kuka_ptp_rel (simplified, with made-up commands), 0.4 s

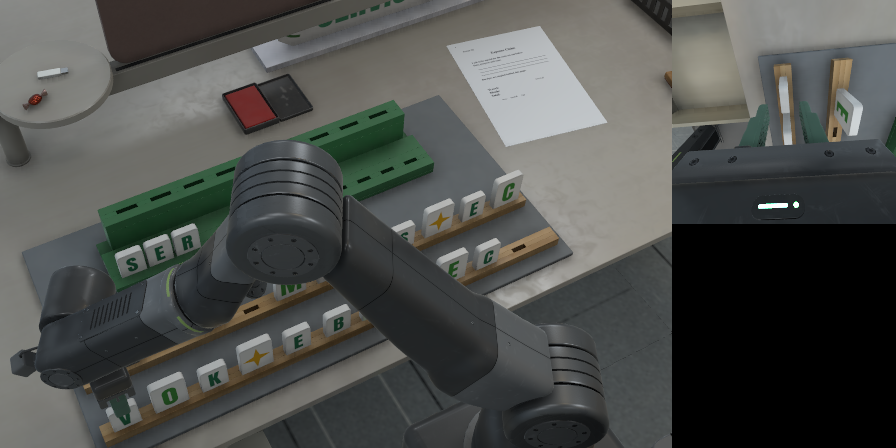R joints -62 49 77 0 53 -29, 377 459 115, 0 0 -100, 100 2 0, 36. Torso joints 438. Base. Camera -279 451 1223, 56 -28 -78, -45 -89 0

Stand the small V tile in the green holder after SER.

PTP_REL {A1 -0.04, A2 1.82, A3 0.05, A4 -0.01, A5 -1.85, A6 0.04}
